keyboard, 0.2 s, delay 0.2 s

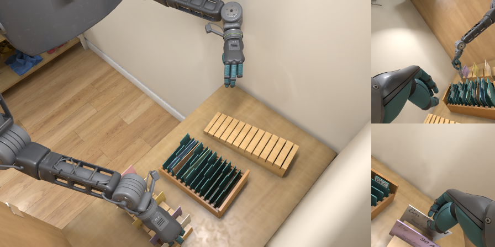R -97 918 170, 5 100 -4, 74 -7 -66, 9, tips 15 35 125, 24 59 125, 6 59 126, -10 40 66. L 96 770 617, -1 86 -51, 0 51 86, 8, tips 15 -35 124, 24 -58 125, 6 -58 125, -10 -40 66. Base. Camera 1063, -6 86 51, 100 7 0

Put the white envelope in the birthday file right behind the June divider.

R> x9 thumb 0 3 -1 index 0 -1 0 middle 0 -1 -1
